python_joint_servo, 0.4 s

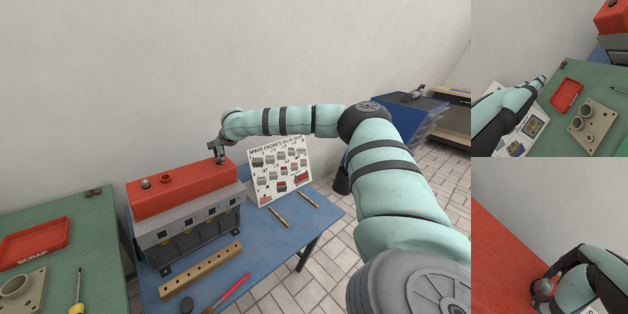R joints 98 75 -96 96 89 -61 74, 588 -312 1043, -1 -1 -100, 99 -12 -1, 14, tips 12 21 104, 13 58 105, 5 36 61. L joints 44 99 -25 124 107 -74 55, 436 324 1107, -1 1 -100, -98 21 1, 25, tips 46 -87 63, 22 -120 81, 4 -129 86. Torso joints 274. Base. Head -34 30. Camera 117 -51 1420, 67 -48 -56, -55 -83 5
right.servo_j([1.703, 1.312, -1.668, 1.669, 1.560, -1.073, 1.299])
right.gripper.move(0.014)
right.move_thumb(0.012, 0.021, 0.104)
right.move_index(0.013, 0.058, 0.105)
right.move_middle(0.005, 0.036, 0.061)
left.servo_j([0.768, 1.732, -0.434, 2.165, 1.859, -1.288, 0.960])
left.gripper.move(0.025)
left.move_thumb(0.046, -0.087, 0.063)
left.move_index(0.022, -0.120, 0.081)
left.move_middle(0.004, -0.129, 0.086)
torso.move(0.274)
base.move(0.000, 0.000, 0.000)
head.move(-0.585, 0.519)

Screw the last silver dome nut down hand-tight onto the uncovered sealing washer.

right.servo_j([1.464, 1.301, -1.369, 1.378, 2.292, -1.032, -0.210])
right.gripper.move(0.011)
right.move_thumb(0.013, 0.025, 0.105)
right.move_index(0.013, 0.054, 0.105)
right.move_middle(0.005, 0.037, 0.062)
left.servo_j([0.770, 1.730, -0.435, 2.163, 1.858, -1.292, 0.961])
left.gripper.move(0.024)
left.move_thumb(0.047, -0.087, 0.063)
